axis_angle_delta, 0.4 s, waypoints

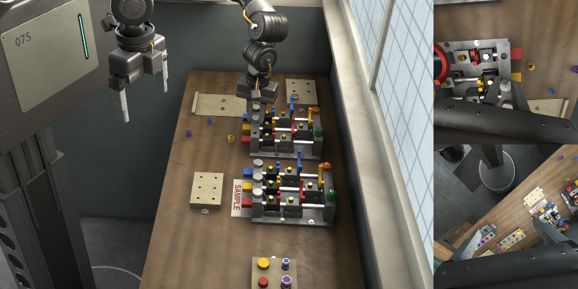R 312 42 406, 0 0 -100, 0 100 0, 110. L 323 506 82, 0 0 -100, -98 -20 0, 25. Base. Camera 875 -576 964, -42 65 -63, 84 54 0

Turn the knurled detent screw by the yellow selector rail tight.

right position: 0.0 0.0 0.0
left position: 0.0 0.1 0.0; rotation: 0.00 0.00 -1.00 27.1; gripper: 0.0
base: 0.0 0.0 0.0
